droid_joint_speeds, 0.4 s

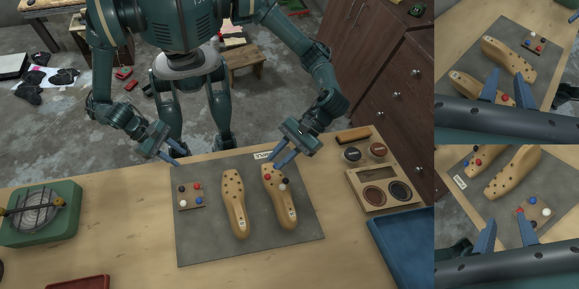R joints 20 24 -18 121 -127 85 -16, 452 -96 953, 38 59 -71, 83 -55 -2, 35. L joints 46 42 -34 89 -91 73 -46, 556 176 993, 28 -70 -66, -94 -33 -5, 26. Torso joints 418. Base. Camera 833 -33 1599, -52 8 -85, 22 97 -4

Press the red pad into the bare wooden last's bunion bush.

[0.13, -0.19, -0.31, -0.29, -0.45, 0.06, 0.18, 0.68, 0.61, -0.73, -0.47, -1.01, -0.32, 0.25, -0.27, 0.77, -0.002, 0.000, 0.000, 0.000]
